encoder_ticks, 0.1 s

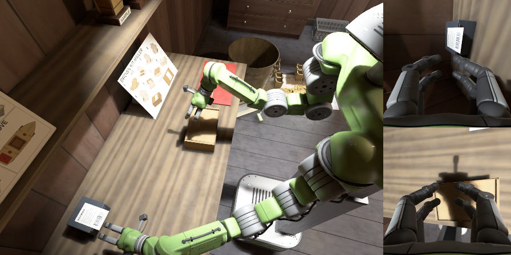R joints -9 -18 94 51 57 -132 152, 550 -85 188, 34 20 -92, 2 -98 -20, 30, tips 18 -23 147, 18 23 147, -18 23 147, -18 -23 147. L joints 36 16 26 70 61 -67 -24, 705 474 151, 93 -3 -38, -38 1 -93, 22, tips 19 19 147, 18 -19 146, -18 -19 147, -18 19 146. Torso joints 678. Base. Camera 360 510 996, 18 -54 -83, -96 -27 -3
1944,1840,3114,2631,2691,549,3774,30,18,-23,147,18,23,147,-18,23,147,-18,-23,147,2457,2226,2340,2849,2739,1287,1770,22,19,19,147,18,-19,146,-18,-19,147,-18,19,146,678,0,0,2048

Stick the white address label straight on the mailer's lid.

1945,1837,3115,2632,2692,548,3774,30,18,-23,147,18,23,147,-18,23,147,-18,-23,147,2457,2224,2342,2851,2739,1285,1772,21,19,19,147,18,-19,146,-18,-19,147,-18,19,146,679,0,0,2048
